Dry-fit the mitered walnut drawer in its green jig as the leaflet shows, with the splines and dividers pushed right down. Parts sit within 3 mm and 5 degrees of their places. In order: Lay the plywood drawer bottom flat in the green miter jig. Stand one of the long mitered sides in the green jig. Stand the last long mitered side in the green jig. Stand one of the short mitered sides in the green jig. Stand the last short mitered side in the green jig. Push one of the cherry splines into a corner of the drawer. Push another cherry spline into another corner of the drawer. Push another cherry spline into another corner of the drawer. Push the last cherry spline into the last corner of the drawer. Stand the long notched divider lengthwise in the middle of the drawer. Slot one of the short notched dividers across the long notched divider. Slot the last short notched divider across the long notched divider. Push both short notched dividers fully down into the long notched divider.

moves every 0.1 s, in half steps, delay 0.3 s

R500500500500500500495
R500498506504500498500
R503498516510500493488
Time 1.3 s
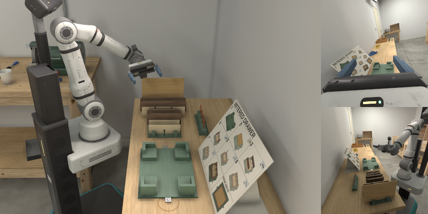C529 R488634564531507405406516470110e398586579

R504498528517500489500
R507500536525500484493
R507500542529500480500
R507502546529500480495
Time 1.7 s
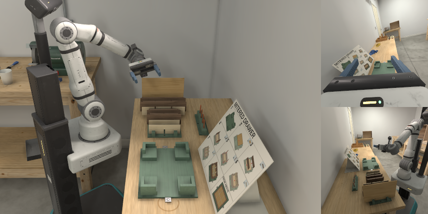C529 R488634566531511406406520471098e398586579

R508504548531502480500
R508506548531504480494
R508508548531504482500
R508510548531504482495
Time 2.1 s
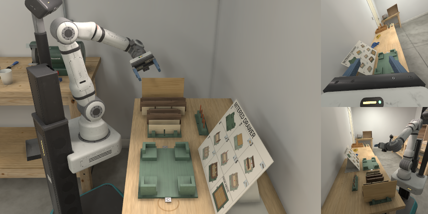C529 R489635575534525409411539477086e399586577

R508508548533506482500
R508508548533508482496
R508510550531508484500
R508512550531510484495
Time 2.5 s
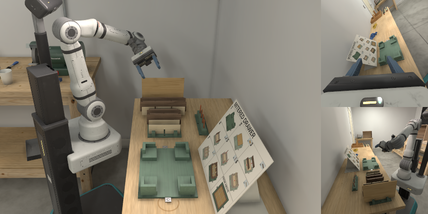C529 R491636586535540416417555491075e401585577

R508510548531510484500
R508510548531512486496
R506512548531512486500
R508512550531514486495
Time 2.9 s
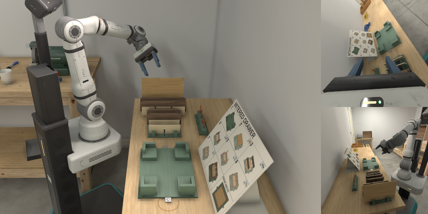C529 R492638596536554424425565511066e404585579

R506512550533514487500
R508512550533514489496
R508512550531516490500
R506512550531518490500
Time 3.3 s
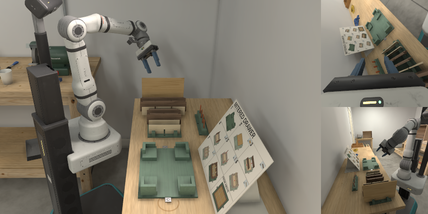C529 R494641607535567434434567533057e406584581

R506514550531518492500
R506512550531518492500
R506514552529518492500
R506514552530518494497
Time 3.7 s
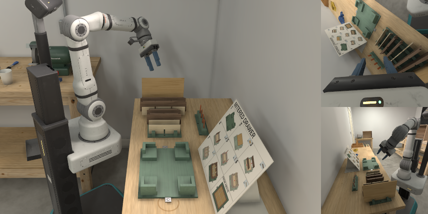C529 R495644617534578447445562556053e409584583

R506514550530520496500
R508514550530520496500
R508514550530520496500
R506514548528520498500
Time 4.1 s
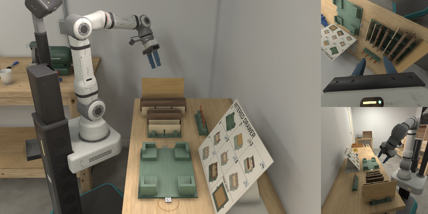C529 R496647628531587461457550575050e411584585

R503512540524516500500
R502510532518512501500
R501506518512508499500
R500502506506504500500
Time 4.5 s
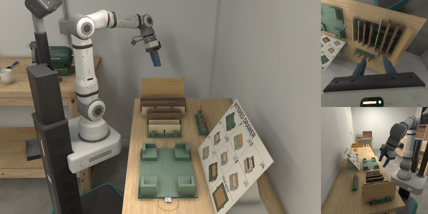C529 R497650639528593475471533590050e414584588

hold
hold
R502500502500500500493
R507506512506504498500
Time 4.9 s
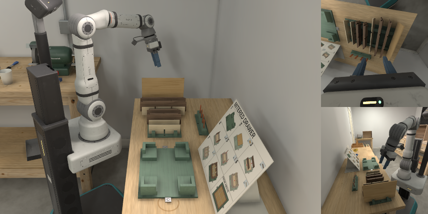C529 R498651642527594480475526593050e415584589

R516514523512510497483
R523528534518514497500
R529540544522518496480
R531550546524520496500
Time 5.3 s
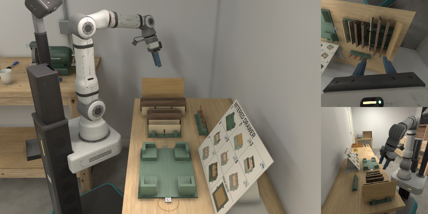C529 R499652643528594483477524594050e415584589

R531554544524520498500
R525550536520516499500
R518540527514510499500
R507522514508506499500
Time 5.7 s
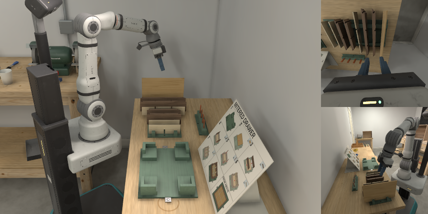C529 R505661652528596494491509599030e420584594

R502506504
hold
hold
R504514502
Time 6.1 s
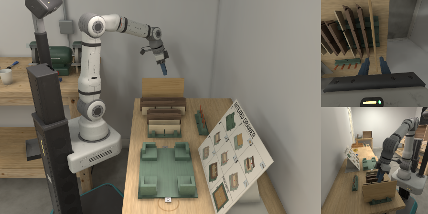C529 R508668657528596500499501600030e424584597

R508530505500498500494
R515544507
R516548505500500498491
R514546501
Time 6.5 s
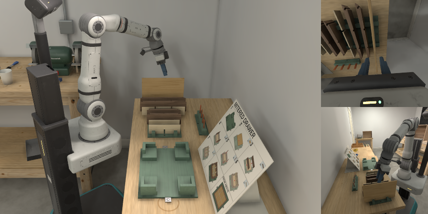C529 R508670657528596500498500600030e425584598

R510536499502500500500
R506518500
hold
hold
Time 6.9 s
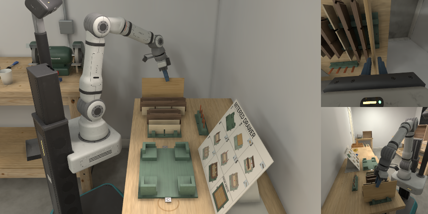C529 R511679658529596500498501600018e429585601

R500500500500500500482
hold
hold
hold
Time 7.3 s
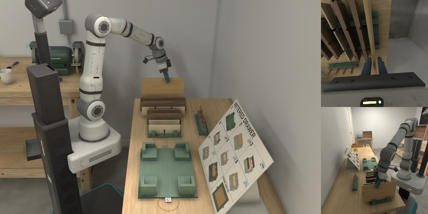C529 R512681658529596501498500600018e430586602

hold
hold
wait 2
R498478500
R498452500
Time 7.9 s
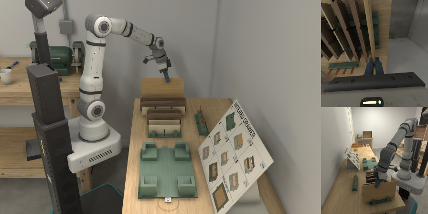C529 R512681658529596501498500600006e430586602

R498424500
R500412494
R501422466510506495500
R503440436519512489500
R501458410523518486500
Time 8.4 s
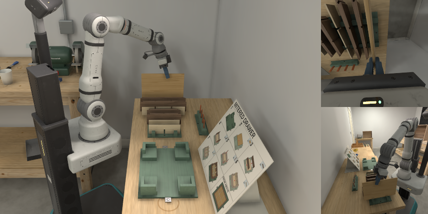C529 R512672658529596501498500600006e428585600

R503472402523522486500
R503484400523524488500
R502488398523524488500
R500492396523526486500
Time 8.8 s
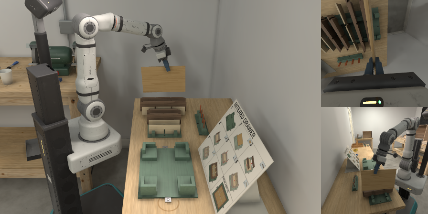C529 R512659646535593509505488599006e416584590

R500496396521526486500
R500500396521526488500
R500504396521526488500
R500506394521526486500
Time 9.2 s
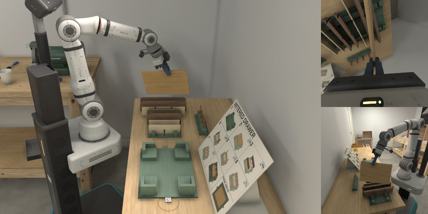C529 R513656625546587518521469593006e399585584

R500508394519526487500
R500512396519528487500
R500514396521528484500
R496516394521526484500
